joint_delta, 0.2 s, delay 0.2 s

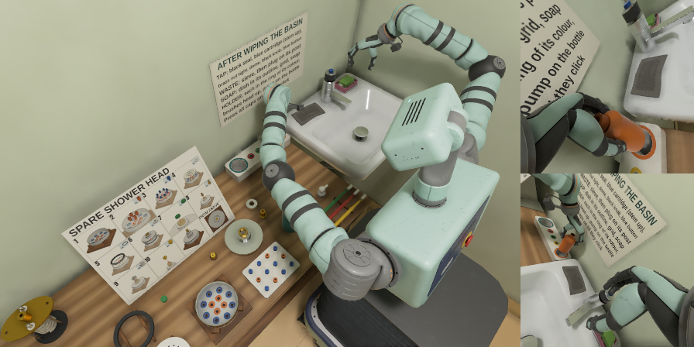R joints 78 100 -38 99 130 -87 31, 522 -382 312, 0 0 -100, 94 34 0, 52, tips 12 7 105, 17 71 106, 3 71 105. L joints 98 9 -49 44 82 -77 32, 664 -118 150, 0 0 -100, -76 65 0, 43, tips 13 -11 105, 20 -67 106, 5 -66 105. Torso joints 166. Base. Camera 50 517 968, 46 -39 -80, -69 -73 -4

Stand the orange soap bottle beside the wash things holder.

R500500500500500500500501t501500500i500500500m500500500 L474497496500481532489485t501479496i499511498m500511497 B500500500
